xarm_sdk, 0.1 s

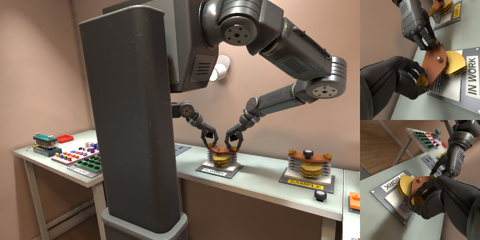R 410 -74 96, 0 -2 -100, -6 100 -2, 15, tips 13 26 104, 22 55 105, 3 53 104, -8 34 50, -18 34 45. L 417 46 97, 1 1 -100, -66 75 0, 14, tips 11 -26 103, 25 -52 104, 5 -55 105, -8 -34 50, -18 -33 45. Base. Camera -468 -364 425, 83 53 -20, 52 -85 -8
right.set_servo_cartesian([409.7, -74.4, 96.4, -179.1, -0.2, -176.6])
right.set_gripper_position(163)
right.move_thumb(13.3, 26.2, 103.6)
right.move_index(21.8, 55.4, 105.0)
right.move_middle(3.1, 53.2, 104.0)
right.move_ring(-8.1, 33.6, 49.7)
right.move_little(-17.8, 33.7, 44.6)
left.set_servo_cartesian([417.2, 45.5, 96.9, 180.0, 0.5, -138.9])
left.set_gripper_position(153)
left.move_thumb(11.2, -26.5, 103.3)
left.move_index(24.8, -52.4, 104.5)
left.move_middle(4.6, -54.7, 104.6)
left.move_ring(-8.0, -33.9, 50.2)
left.move_little(-17.9, -33.2, 45.2)
base.move(0.0, 0.0, 0.0)

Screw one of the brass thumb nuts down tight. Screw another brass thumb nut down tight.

right.set_servo_cartesian([408.0, -75.8, 96.7, -179.6, 0.1, -208.1])
right.set_gripper_position(5)
right.move_thumb(18.3, 63.0, 82.0)
right.move_index(16.8, 33.4, 96.0)
right.move_middle(4.2, 36.3, 95.1)
right.move_ring(-8.1, 34.6, 47.7)
right.move_little(-17.8, 34.7, 43.6)
left.set_servo_cartesian([416.4, 47.0, 97.2, 179.8, 0.0, -170.4])
left.set_gripper_position(0)
left.move_thumb(17.8, -61.7, 83.6)
left.move_index(17.2, -33.5, 95.8)
left.move_middle(3.9, -35.5, 95.0)
left.move_ring(-8.0, -34.0, 48.6)
left.move_little(-17.9, -34.2, 43.4)
